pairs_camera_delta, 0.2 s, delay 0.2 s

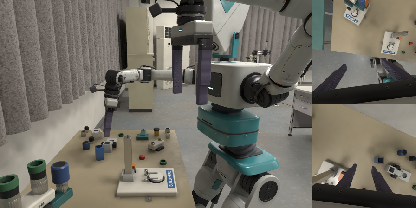R -232 130 1018, -17 97 18, -28 -22 93, 56. L 81 -26 549, 0 97 24, -31 -22 93, 128. Base. Camera 1284, 0 -97 -24

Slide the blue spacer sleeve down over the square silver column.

R: position x=-51 y=+47 z=+78 rotation rx=+3.4 ry=-4.6 rz=-9.7 | L: position x=+0 y=+0 z=+0 rotation rx=+0.0 ry=+0.0 rz=-0.1 | base forward=+0 left=+0 turn_left=+0.0
